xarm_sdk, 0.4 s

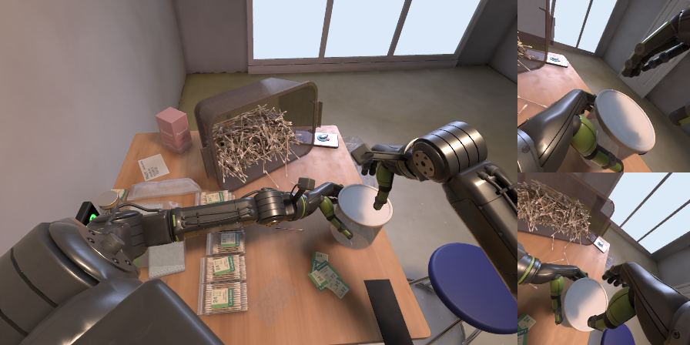R 535 124 175, 3 2 -100, 79 61 4, 77, tips 15 1 125, 21 93 126, 4 93 125, -13 93 121, -28 93 108. L 537 143 66, 34 -83 -43, -92 -38 0, 96, tips 14 21 118, 21 -103 125, 4 -99 125, -12 -98 121, -28 -98 106. Camera 84 55 602, 54 46 -71, 65 -76 0
right.set_servo_cartesian([534.9, 123.9, 174.8, 177.8, 0.3, 127.6])
right.set_gripper_position(678)
right.move_thumb(15.0, 1.3, 124.7)
right.move_index(21.2, 92.9, 125.7)
right.move_middle(4.2, 92.8, 125.4)
right.move_ring(-12.6, 93.5, 121.5)
right.move_little(-27.9, 93.2, 107.8)
left.set_servo_cartesian([537.1, 143.1, 66.4, -179.9, -64.3, -67.7])
left.set_gripper_position(850)
left.move_thumb(14.4, 20.6, 117.7)
left.move_index(21.0, -103.3, 125.0)
left.move_middle(4.2, -99.5, 125.4)
left.move_ring(-12.3, -98.2, 121.3)
left.move_little(-27.8, -97.8, 105.7)

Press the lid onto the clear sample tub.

right.set_servo_cartesian([522.3, 77.1, 210.8, 168.0, 1.5, 127.4])
right.set_gripper_position(850)
right.move_thumb(15.0, -21.1, 117.8)
right.move_index(21.2, 114.9, 118.7)
right.move_middle(4.1, 115.4, 119.9)
right.move_ring(-12.6, 115.8, 116.1)
right.move_little(-28.0, 112.2, 95.8)
left.set_servo_cartesian([558.3, 163.4, 85.3, -180.3, -64.3, -60.4])
left.set_gripper_position(818)
left.move_thumb(15.6, 9.6, 121.8)
left.move_index(20.5, -95.8, 127.1)
left.move_middle(4.2, -99.1, 125.5)
left.move_ring(-12.3, -98.0, 121.3)
left.move_little(-27.8, -98.0, 106.1)
